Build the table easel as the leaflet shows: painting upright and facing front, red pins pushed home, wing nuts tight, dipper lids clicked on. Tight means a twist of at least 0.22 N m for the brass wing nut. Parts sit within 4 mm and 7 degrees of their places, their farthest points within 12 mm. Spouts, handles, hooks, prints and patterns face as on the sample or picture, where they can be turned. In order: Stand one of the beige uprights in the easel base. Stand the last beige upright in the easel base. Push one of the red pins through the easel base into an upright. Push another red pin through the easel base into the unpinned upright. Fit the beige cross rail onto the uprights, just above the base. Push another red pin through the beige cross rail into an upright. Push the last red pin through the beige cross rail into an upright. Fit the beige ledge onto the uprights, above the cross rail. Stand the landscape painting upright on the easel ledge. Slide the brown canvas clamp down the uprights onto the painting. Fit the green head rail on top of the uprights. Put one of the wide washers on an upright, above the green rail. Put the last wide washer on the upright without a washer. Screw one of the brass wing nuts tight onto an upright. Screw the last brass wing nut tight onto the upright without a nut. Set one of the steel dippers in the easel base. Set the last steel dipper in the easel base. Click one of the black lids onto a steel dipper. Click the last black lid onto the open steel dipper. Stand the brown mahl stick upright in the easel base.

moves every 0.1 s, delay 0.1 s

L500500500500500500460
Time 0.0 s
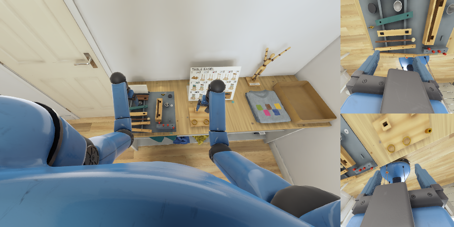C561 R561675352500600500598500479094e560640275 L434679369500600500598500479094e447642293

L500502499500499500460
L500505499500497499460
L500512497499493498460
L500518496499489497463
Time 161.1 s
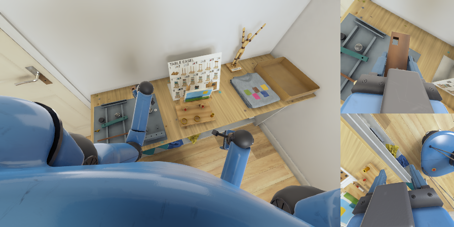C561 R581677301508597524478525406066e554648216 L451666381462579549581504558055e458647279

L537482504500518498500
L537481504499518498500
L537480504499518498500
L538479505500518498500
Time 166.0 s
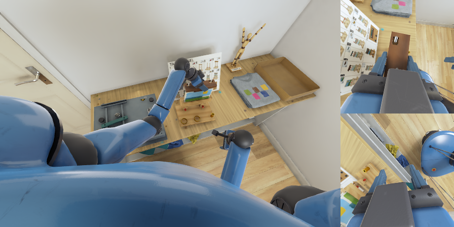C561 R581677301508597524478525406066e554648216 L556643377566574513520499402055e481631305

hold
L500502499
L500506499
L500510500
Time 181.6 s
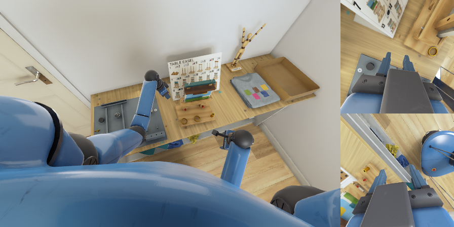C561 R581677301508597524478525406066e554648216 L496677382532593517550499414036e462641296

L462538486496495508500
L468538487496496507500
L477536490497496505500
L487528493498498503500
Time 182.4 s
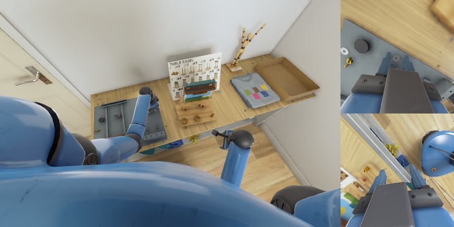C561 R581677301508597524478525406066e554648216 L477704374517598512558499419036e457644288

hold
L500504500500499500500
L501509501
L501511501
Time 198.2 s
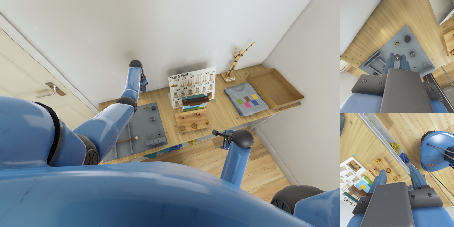C561 R581677301508597524478525406066e554649217 L451688404500600500583500444019e453621325

hold
hold
L507498501
L516497501
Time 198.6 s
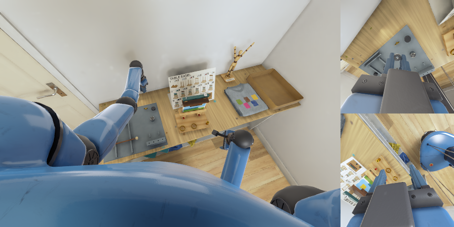C561 R581677301508597524478525406066e554648216 L451688404500600500583500444019e453620324

L528494499
L539490496501501500500
L547487492501501499500
L550486488499501499500
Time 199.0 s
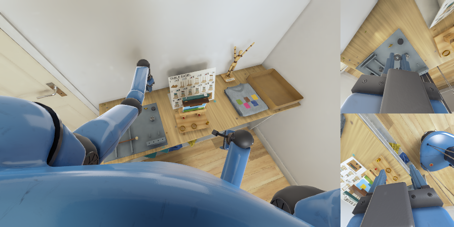C561 R581677301508597524478525406066e554648216 L463686403500600501583500444019e458621323

L551485487499501499500
L552485489500502499500
L552487493501502499500
L553488498503501498500
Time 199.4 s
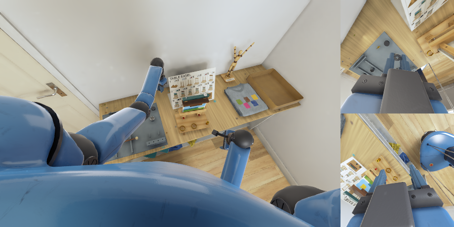C561 R581677301508597524478525406066e554648216 L488679398501600501581499441019e468623320

L554489502504501497500
L553489503504501498500
L552488497503501498500
L550486489502501499500
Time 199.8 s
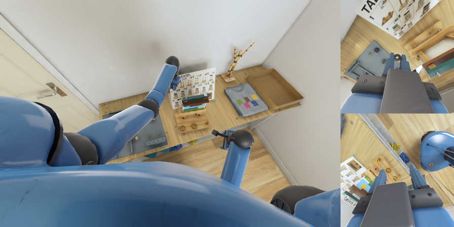C561 R581677301508597524478525406066e554648216 L512674399504600506580500440019e478619321

L542483476500501500500
L533481464498502501500
R499499499 L522486457496502503500
L512491459495501503500
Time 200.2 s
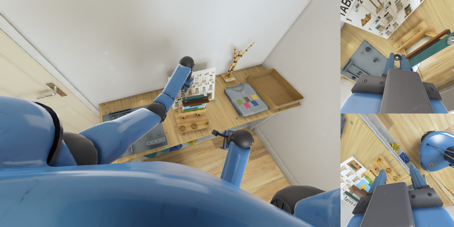C561 R581677301508597524478525406066e553648216 L528668389504600506579501439019e487620316

L505499471495500502500
L501506484497500502500
L499506494
hold
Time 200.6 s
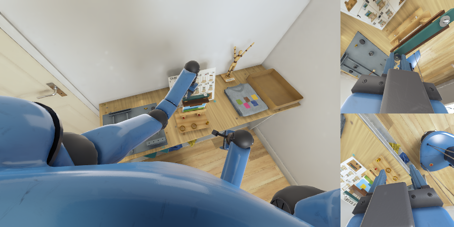C561 R581677301508597524478525406066e554648217 L532667376500600500579500438019e489624310

hold
hold
L498501498
L497504496500501499500
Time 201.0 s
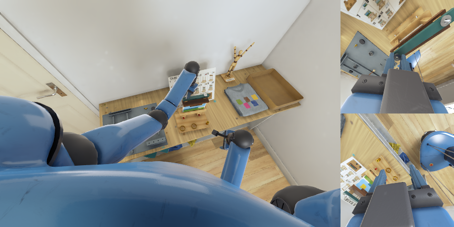C561 R581677301508597524478525406066e554648216 L531668375500600500579500438019e489624310

L498506497
L499508499
L500508501
L500508501
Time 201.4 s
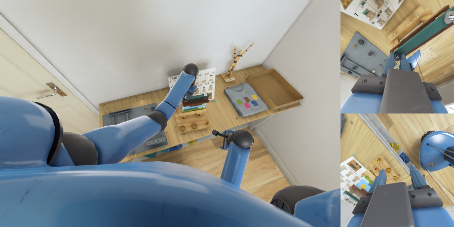C561 R581677301508597524478525406066e554648216 L531671375500600500578500438019e488626309

hold
L500501500
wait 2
L500499500500500500513
hold
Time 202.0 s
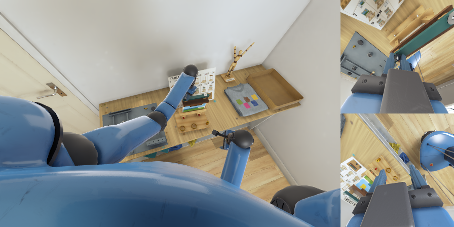C561 R581677301508597524478525406066e554648216 L531672375500600500578500438019e488626309

hold
hold
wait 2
L500499500
L500493500
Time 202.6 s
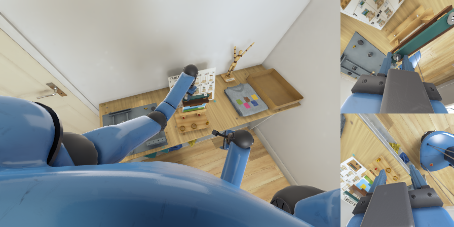C561 R581677301508597524478525406066e554648216 L531672375500600500578500438032e488626309

L499486501500499500500
L494481506502496498500
L488480512504492496500
L481488517506489495500
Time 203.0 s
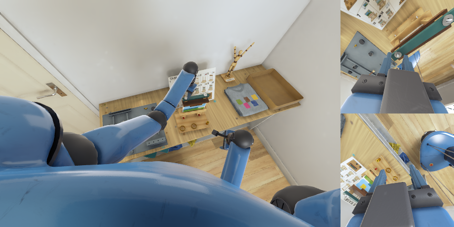C561 R581677301508597524478525406066e553648216 L530667376502600501580500440032e487626309

L475498520508486494496
L471504520508484493500
L469506518507484493500
L467507514506483494500
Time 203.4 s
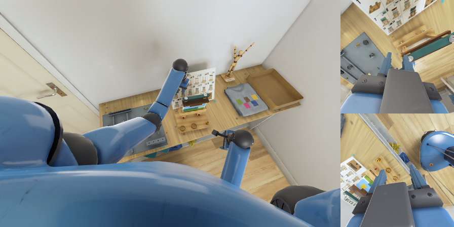C561 R581677301508597524478525406066e554648216 L520665384509599513590497457032e480630308

L465509510506482495500
L463511505504482496500
L461514500502482496500
L460516494500482497500
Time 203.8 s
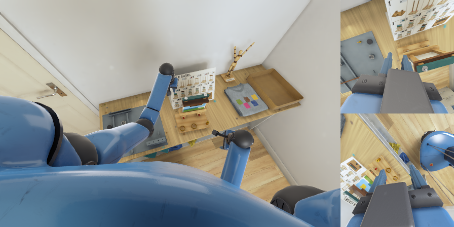C561 R581677301508597524478525406066e554648216 L506668389512597523597493479028e471636303

L459518489498482498500
L459519485497482499500
L460521482496481499500
L461522479495482499500
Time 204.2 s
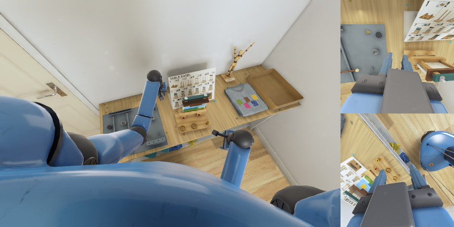C561 R581677301508597524478525406066e554648216 L486677385509596525599488510028e463641295

L461523476494482500500
L461523475493482501500
L462523475493482501500
L461523475494482500500
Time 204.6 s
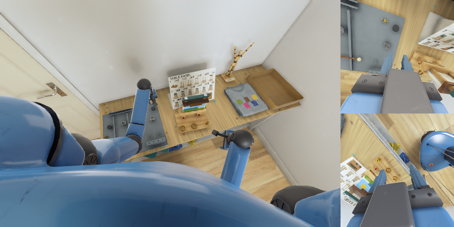C561 R581677301508597524478525406066e554648216 L469687375504598518592490538028e457645286

L461523475494482500500
L460523476495482500500
L459523478496482500500
L458523479497482500500
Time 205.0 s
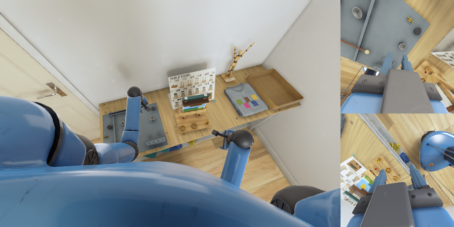C561 R581677301508597524478525406066e554648216 L451697364500600510578494563028e453648278

L458522481498481500500
L457521483499481500500
L457521483499481500500
L456521484500481501500
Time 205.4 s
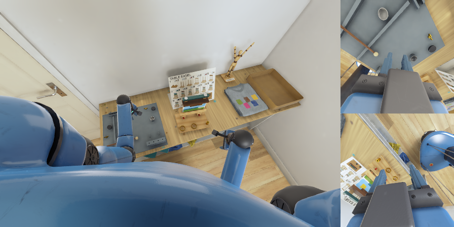C561 R581677301508597524478525406066e554648216 L433707355499600506557495582028e450649273

L456520484500482501500
L457519484500482500500
L457518484500481500500
L458517484500481500500
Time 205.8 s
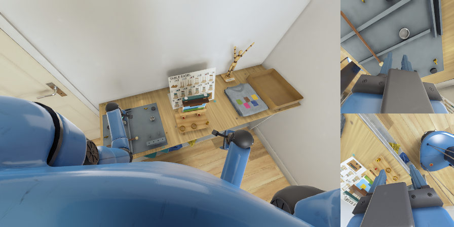C561 R581677301508597524478525406066e554648216 L413716348498600505531496595028e447649272

L458516483500481500500
L458515483499481499500
L460513482499481499500
L461513481499482499500
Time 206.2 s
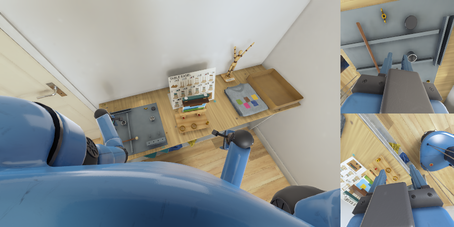C561 R581677301508597524478525406066e553648216 L394724340498600504502496600028e441648274

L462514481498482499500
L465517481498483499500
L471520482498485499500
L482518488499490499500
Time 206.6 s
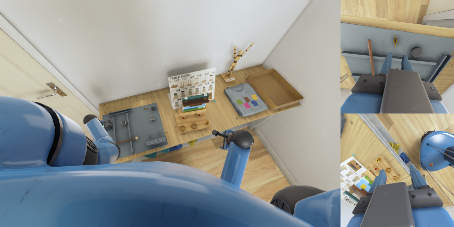C561 R581677301508597524478525406066e554648216 L378731332499600501474499597028e432645278

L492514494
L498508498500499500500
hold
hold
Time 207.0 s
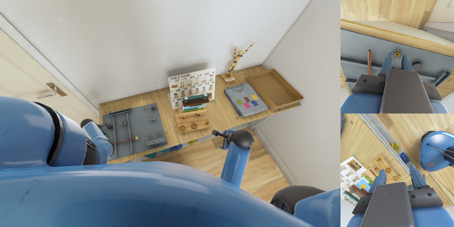C561 R581677301508597524478525406066e554648216 L373737328501600500465500594028e426642281

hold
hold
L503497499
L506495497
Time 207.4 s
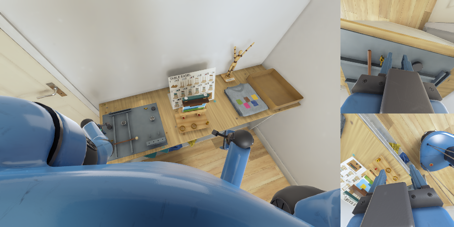C561 R581677301508597524478525406066e554648216 L373737328500600500465500594028e426642281

L512494492500500501500
L518495487
L522498484
L520500485
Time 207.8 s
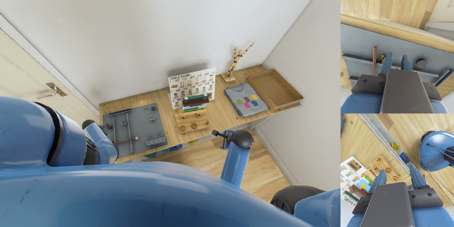C561 R581677301508597524478525406066e554648216 L378735325500600500465500594028e433646275

L513504490499500499500
L505507496
L501506500
hold
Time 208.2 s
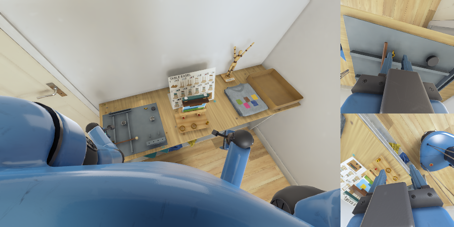C561 R581677301508597524478525406066e553648217 L384736321500600500465500594028e438648271

hold
L500499499
hold
hold
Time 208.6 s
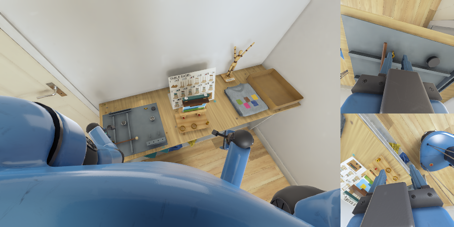C561 R581677301508597524478525406066e554648216 L384737321500600499465501594028e438648271

L503500498500499500486
L505499495
L506500494
L505500495
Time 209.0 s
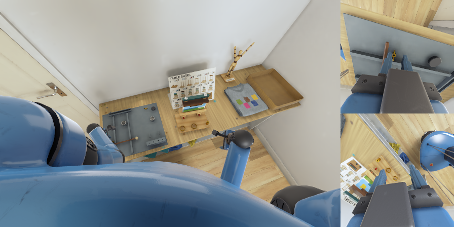C561 R581677301508597524478525406066e554648216 L385737320500600499465501593026e440648269

L503500498501501501500
L501500499
L500500500500500500500
hold
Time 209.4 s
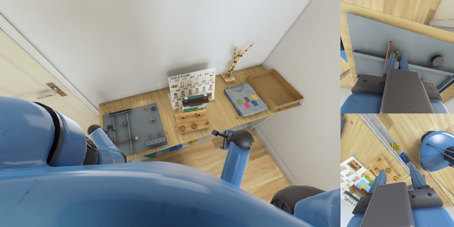C561 R581677301508597524478525406066e553648216 L386737318499600500465500594014e441649268

hold
hold
L500503500
L500507499
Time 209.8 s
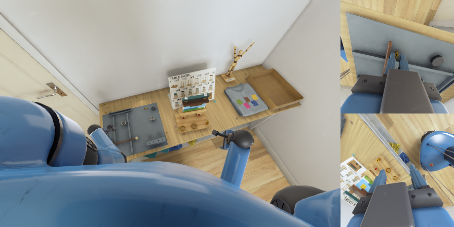C561 R581677301508597524478525406066e554648216 L386737318500600500465500594014e441649268

L500512499
L500514500500500499500
L500512501
L500509501
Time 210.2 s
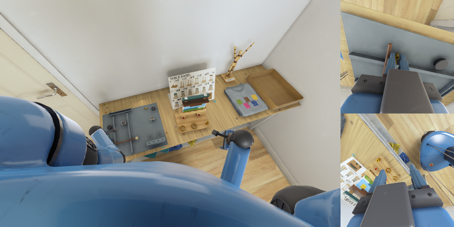C561 R581677301508597524478525406066e553648216 L386742318500600500465500594014e439648270

L500507500
L500508500500500500485
hold
hold
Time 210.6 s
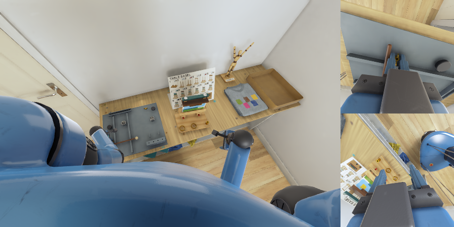C561 R581677302507597524478525406066e553648217 L386744319501600500465501594014e437648272

hold
hold
hold
L500498500
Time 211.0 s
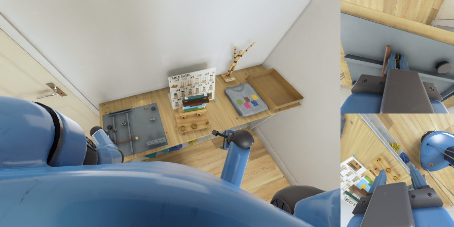C561 R581677301508597524478525406066e554648216 L386745318501600500465501594012e438648271

L500493500
L500487500
L504477502
L509469506501500500500
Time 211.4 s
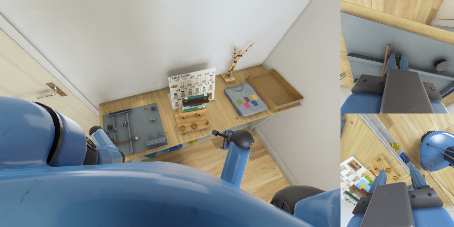C561 R581677301508597524478525406066e554648216 L386742318501600500465500594012e439648270

L522470514
L535476522502500500500
L542481526502499500500
L545484526502499499500
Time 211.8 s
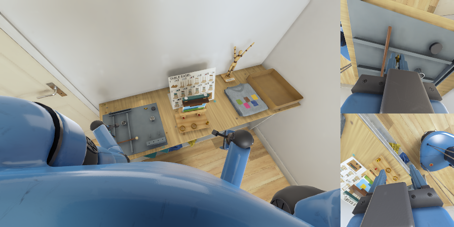C561 R581677301508597524478525406066e554648217 L395729325500600502465498594012e446650266

L545484526501499498500
L545483524501499498500
L545481524501499498500
L545480523500499497500
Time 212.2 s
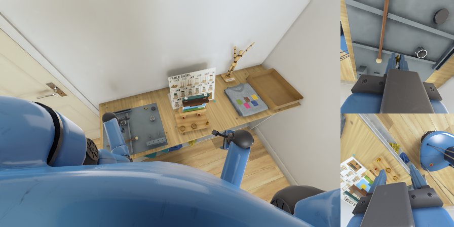C561 R581677301508597524478525406066e554648216 L412723334501600503464497593012e450650263

L545479523
L545478524500500498500
L544477523500500498500
L543477523500499498500
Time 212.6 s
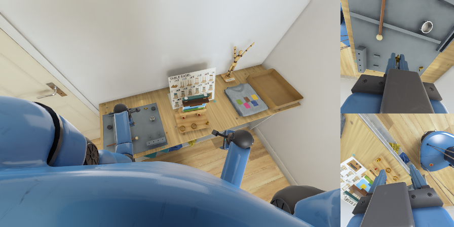C561 R581677301508597524478525406066e554648216 L432714344503600504463498593012e451650266

L543477524501499498500
L542477525502499498500
L541477527503499498500
L541477529504499499500
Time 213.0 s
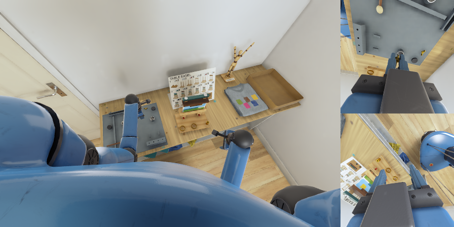C561 R581677301508597524478525406066e554648216 L453703356505600505461498592012e453649273

L540478530505499499500
L539479532506499498500
L538479532506499498500
L538479532506498498500
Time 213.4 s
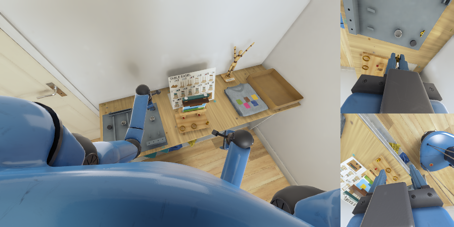C561 R581677301508597524478525406066e554648216 L471693370507599512460492591012e457646284

L540478530506498498500
L542478526505499498500
L544477521502499498500
L545477515
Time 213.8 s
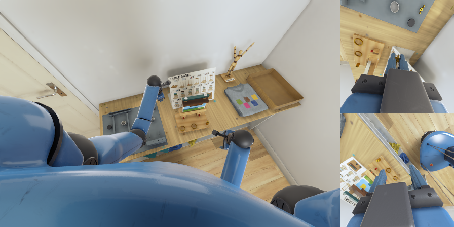C561 R581677301508597524478525406066e554648216 L489683383509597520457485589012e464641295

L546477507498499500500
L547477499495499501500
L546477490492499502500
L544478483491499503500
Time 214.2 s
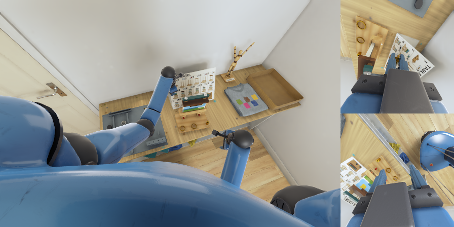C561 R581677301508597524478525406066e554648216 L509673386509598517456488589012e474634304

L540482478491500504500
L534487477491500505500
L522495483493499504500
L512502490496499502500
